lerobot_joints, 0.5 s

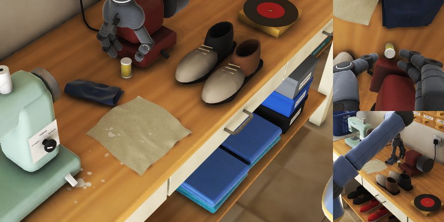R joints 119 2 -118 86 -71 28 156, 796 100 87, 3 -10 -99, 97 25 0, 48, tips 0 -36 177, 15 35 178, -15 34 178. Torso joints 593. Camera -1 990 1028, 42 -58 -70, -78 -62 3
{"j1.pos": 118.5, "j2.pos": 2.5, "j3.pos": -118.2, "j4.pos": 86.4, "j5.pos": -71.3, "j6.pos": 27.5, "j7.pos": 155.8, "grip.pos": 32, "thumb_x.pos": 0.0, "thumb_y.pos": -36.3, "thumb_z.pos": 176.7, "index_x.pos": 15.2, "index_y.pos": 34.7, "index_z.pos": 178.2, "middle_x.pos": -15.2, "middle_y.pos": 34.4, "middle_z.pos": 178.2, "t1.pos": 592.7}

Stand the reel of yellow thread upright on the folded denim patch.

{"j1.pos": 115.4, "j2.pos": 2.6, "j3.pos": -118.7, "j4.pos": 87.0, "j5.pos": -70.1, "j6.pos": 24.1, "j7.pos": 156.8, "grip.pos": 32, "thumb_x.pos": 0.0, "thumb_y.pos": -36.0, "thumb_z.pos": 176.6, "index_x.pos": 15.2, "index_y.pos": 35.2, "index_z.pos": 178.1, "middle_x.pos": -15.2, "middle_y.pos": 34.6, "middle_z.pos": 178.2, "t1.pos": 592.7}
